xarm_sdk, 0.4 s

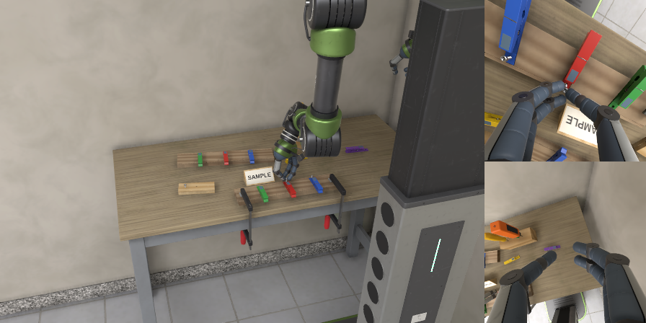R 508 -272 361, 50 -5 -87, -21 -98 -6, 25, tips 0 -22 145, 12 20 146, -12 21 146. L 416 195 49, 1 -3 -100, -35 93 -4, 0, tips 0 9 145, 12 -10 147, -12 -5 145. Base. Camera -956 724 1038, 82 -22 -53, -27 -96 -1
right.set_servo_cartesian([507.6, -272.3, 360.8, -176.0, -29.7, -13.8])
right.set_gripper_position(167)
right.move_thumb(0.0, -21.7, 145.3)
right.move_index(11.5, 19.9, 146.0)
right.move_middle(-11.5, 20.5, 146.4)
left.set_servo_cartesian([416.2, 195.0, 49.4, -177.9, 0.1, -159.3])
left.set_gripper_position(0)
left.move_thumb(0.0, 8.7, 145.0)
left.move_index(11.5, -9.7, 146.9)
left.move_middle(-11.5, -5.1, 145.4)
base.move(0.0, 0.0, 0.0)

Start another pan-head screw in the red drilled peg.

right.set_servo_cartesian([507.5, -272.3, 360.9, -176.0, -29.7, -13.8])
right.set_gripper_position(168)
right.move_thumb(0.0, -21.7, 145.2)
right.move_index(11.5, 19.3, 146.0)
right.move_middle(-11.5, 20.1, 146.4)
left.set_servo_cartesian([415.4, 194.8, 45.3, -177.9, 0.1, -159.3])
left.move_thumb(0.0, 5.3, 143.5)
left.move_index(11.5, -3.9, 144.9)
left.move_middle(-11.5, -5.3, 145.4)
